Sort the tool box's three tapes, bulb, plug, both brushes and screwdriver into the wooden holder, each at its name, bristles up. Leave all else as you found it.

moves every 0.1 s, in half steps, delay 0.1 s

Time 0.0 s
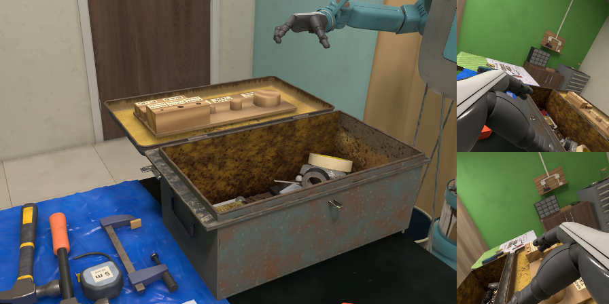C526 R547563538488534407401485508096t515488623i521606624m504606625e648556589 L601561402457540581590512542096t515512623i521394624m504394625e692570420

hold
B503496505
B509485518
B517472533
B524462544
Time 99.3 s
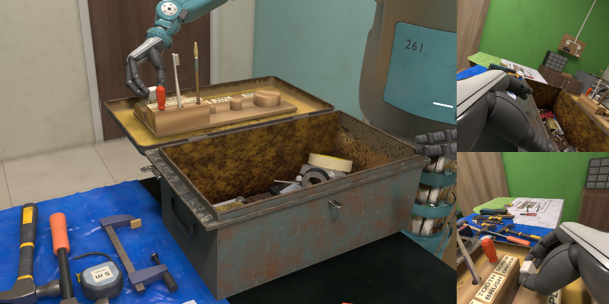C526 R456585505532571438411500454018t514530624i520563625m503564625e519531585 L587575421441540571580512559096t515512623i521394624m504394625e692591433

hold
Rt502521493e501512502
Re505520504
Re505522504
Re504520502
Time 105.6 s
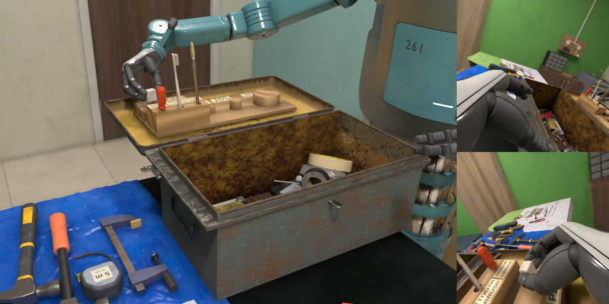C526 R454587506542548423412501452018t515530624i521562625m504563625e523559576 L587575421441540571580512559096t515512623i521394624m504394625e692591433

hold
hold
R500502500
R500504500
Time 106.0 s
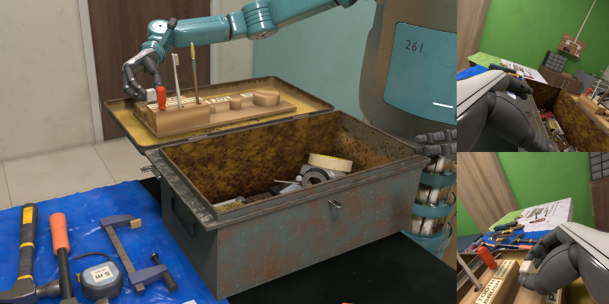C526 R455587506542548423412501452018t515530624i521562625m504563625e523559576 L587575421441540571580512559096t515512623i521394624m504394625e692591433

R502506499
R502508499
hold
hold
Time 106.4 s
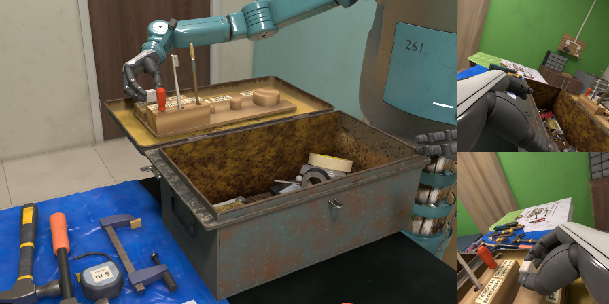C526 R455587506542548423412501452018t515530624i521562625m504563625e523559576 L587575421441539571580512559096t515512623i521394624m504394625e692591433

R500504500
hold
R500502500
hold
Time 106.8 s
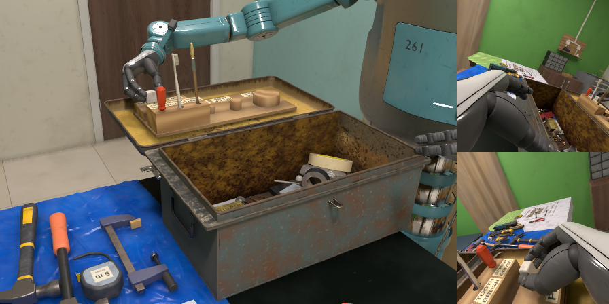C526 R455588506542548423412501452018t515530624i521562625m504563626e523559576 L587575421441539571580512559096t515512623i521394624m504394625e692591433

R499498498
hold
hold
R501500497
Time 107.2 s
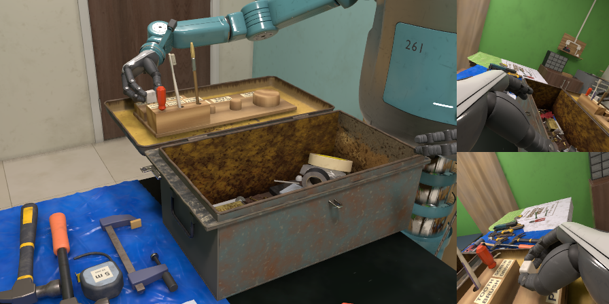C526 R454588506542548423412501452018t515530624i521562625m504563626e523559576 L587575421441539571580512559096t515512623i521394624m504394625e692591433

hold
R500500500t503521493m500492497
hold
hold
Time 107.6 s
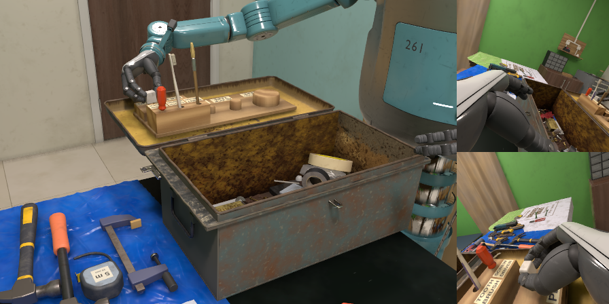C526 R454588506542548423412501452018t515530624i521562625m504563625e523559576 L587575421441540571580512559096t515512623i521394624m504394625e692591433

R500500500498500501500
R500502500
R501504502498500504500
hold
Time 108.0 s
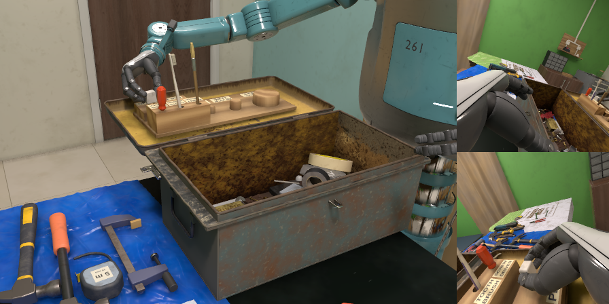C526 R454588506542547423412500452018t515530624i521562625m504563625e523560576 L587575421441540571580512559096t515512623i521394624m504394625e692591433

R503502501498500504500
R503504501498500504500
R500508500
R500508500
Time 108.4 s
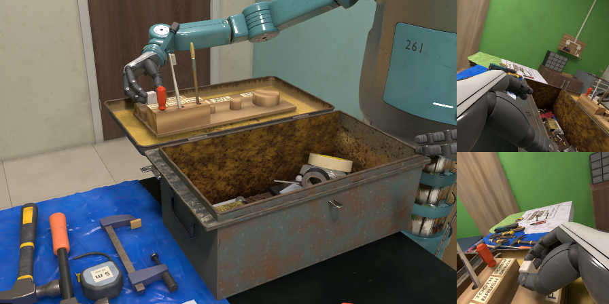C526 R455588506541548422412497452018t515530624i521562625m504563625e524561576 L587575421441540571580512559096t515512623i521394624m504394625e692591433

R500508500
R500508500
R500508500
R500506500
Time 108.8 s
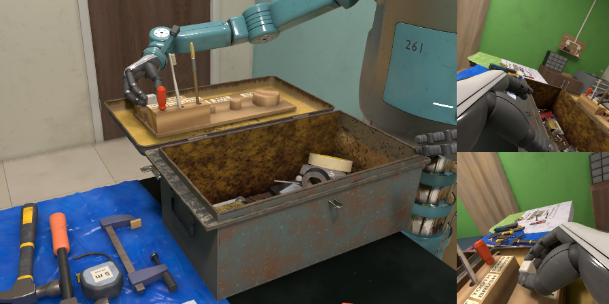C526 R455590506541548422412496452018t515530624i521562625m504563625e524561575 L587575421441540571580512559096t515512623i521394624m504394625e692591433

hold
hold
Rt501511497i500493498m500496499
Rt499500500i500499500m500499500
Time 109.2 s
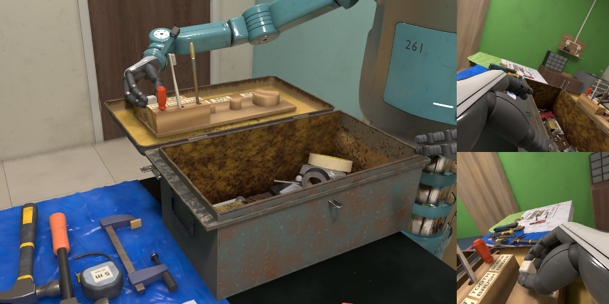C526 R455591506541548422412496452018t515530624i521562625m504563625e524562575 L587575421441539571580512559096t515512623i521394624m504394625e692591433

Rt500499500i500501500m500501500
Rt500499500i500502500m500502500
Rt500499500i500502500m500503500
Rt500498500i500503500m500503500
Rt500496500i500505500m500505500
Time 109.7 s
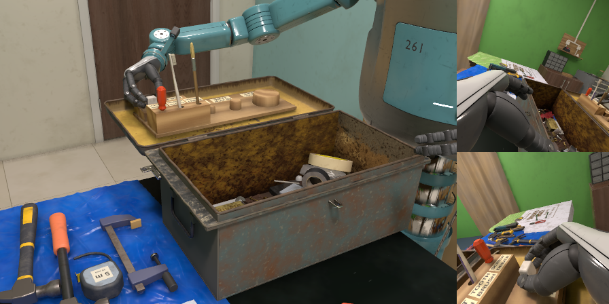C526 R455591506541548422412497452023t515527624i521565625m504566626e524562575 L587575421441539571580512559096t515512623i521394624m504394625e692591433

hold
hold
hold
hold
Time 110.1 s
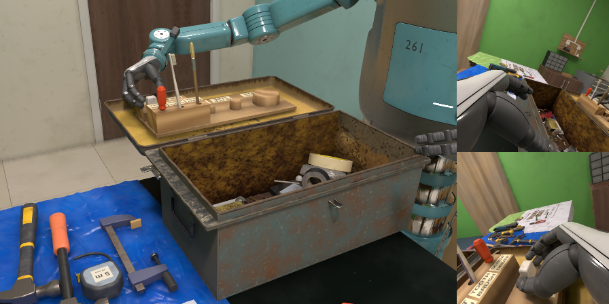C526 R455591506541548422412497452032t515524624i521570625m504571626e524562575 L587575421441539571580512559096t515512623i521394624m504394625e692591433

hold
R497486517t500495500i500506500m500505499
R497470531499498503500t500489500i500511500m500510499
R512452528498492508500t500485500i500515500m500515500
R527440515499484516500t500483500i500517500m500517500
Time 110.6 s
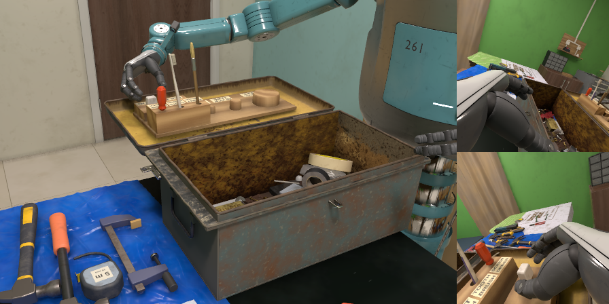C526 R455587510541548422413495451046t515516624i521578625m504578625e524560577 L587575421441539571580512559096t515512623i521394624m504394625e692591433

R543432502497478521500t500482500i500517500m500517500
R552430494497474524500t501483500i500516500m500517500
R555430489498474526500t501485499i500511500m500515500e508472533
R556430486498474526500i500508498e505470528
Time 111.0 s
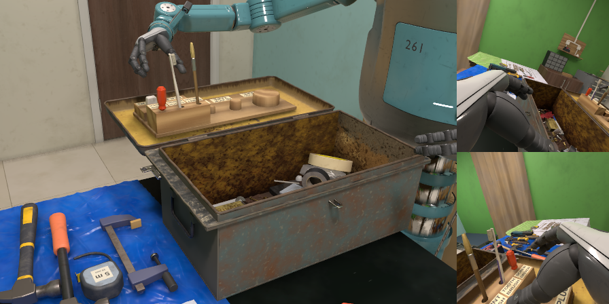C526 R464573510545554429424481438091t515494625i522601626m504600626e526556585 L587575421441539571580512559096t515512623i521394624m504394625e692591433

R556432486497472524500e502476521
R558440485497472524500e500482514
R559450479499470523500e500486507
R561462475502470521500
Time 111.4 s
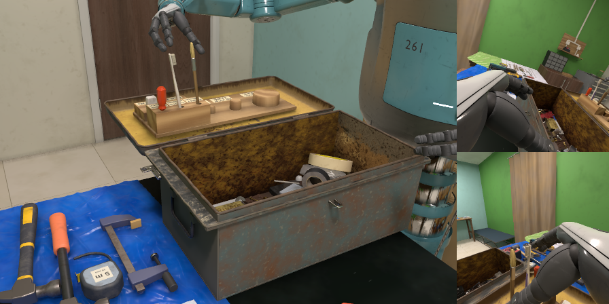C526 R475561508547561436440469426096t516488623i521602626m504606625e527550590 L587575421441539571580512559096t515512623i521394624m504394625e692591434

R563480472502468518500
R562494467504468517500
R563506464506466515500
R564512463507466514500
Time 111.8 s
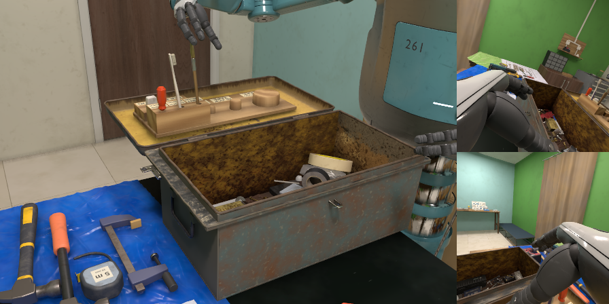C526 R490556501551571451467464413096t516488623i521602626m504606625e526550589 L587575421441540571580512559096t515512623i521394624m504394625e692591434

R565518460509468513500
R567520459509468513500
R567520459509466513500
R565518460509466513500
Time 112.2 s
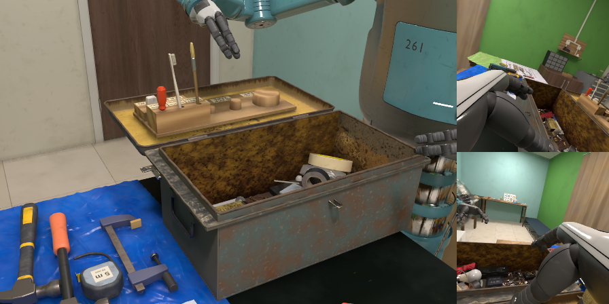C526 R505560493553579470494468405096t516488623i521602626m504606625e523553582 L587575421441540571580512559096t515512623i521394624m504394625e692591434

R565518460509468513500
R567520459509468513500
R567520459509466513500e485508450
R568520461507466514500
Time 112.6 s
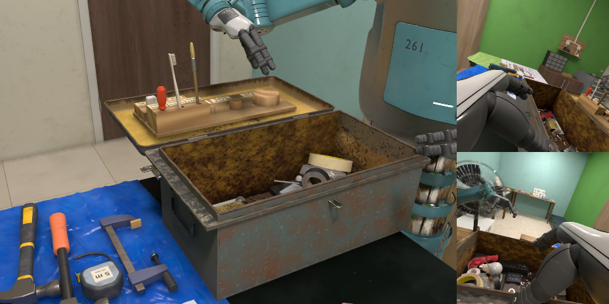C526 R519565485550586489520476405096t516488623i521602626m504606625e520556572 L587575421441540571580512559096t515512623i521394624m504394625e692591434

R568520461507468514500
R568518461509468513500
R568518461509468513500
R568520461509468513500
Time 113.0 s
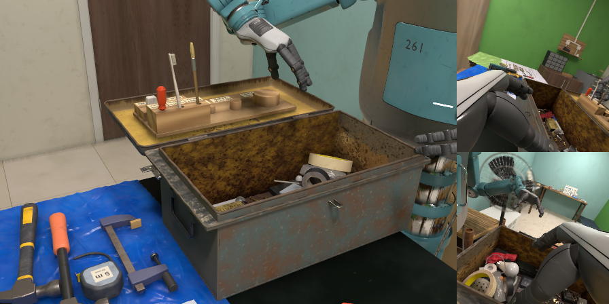C526 R533569477542591506545485412096t516488623i521602626m504606625e517558559 L587575421441540571580512559096t515512623i521394624m504394625e692591433

R569522463508466512500
R566524465506466513500
R560532474506468513500
R553540485503466512500
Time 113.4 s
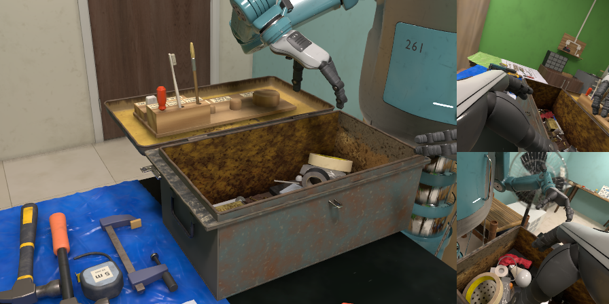C526 R547574470529593521567496426096t516488623i521602626m504606625e517559542 L587575421441540571580512559096t515512623i521394624m504394625e692591433

R546550500502466511500
R538556513501466509500
R527562522500468507500
R521564527497470507500
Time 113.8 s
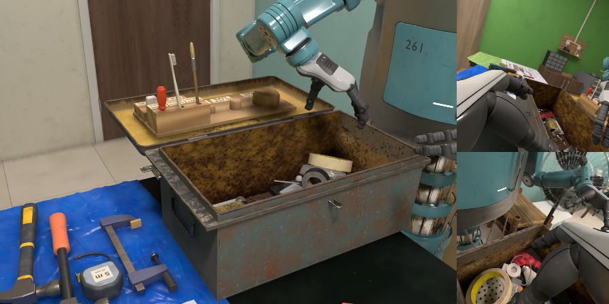C526 R555584470517595528582502442096t516488623i521602626m504606625e520563534 L587575421441540571580512559096t515512623i521394624m504394625e692591433

R516560530496474505500
R513554530498476504500
R510548525498480504500
R507540522498482504500
